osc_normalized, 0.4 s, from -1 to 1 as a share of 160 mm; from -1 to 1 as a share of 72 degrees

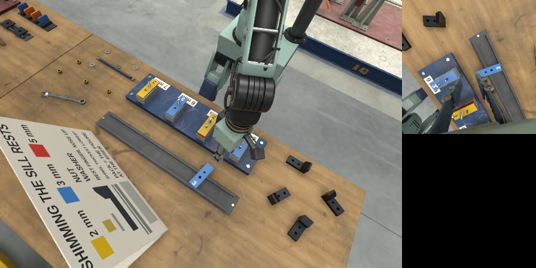R 480 155 102, 0 0 -100, 97 -24 0, 41. Base. Camera 752 194 689, -43 -20 -88, -55 83 8

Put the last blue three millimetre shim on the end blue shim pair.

[0.177, -0.066, -0.097, -0.004, 0.000, 0.419, 0.40, 0.000, 0.000, 0.000]
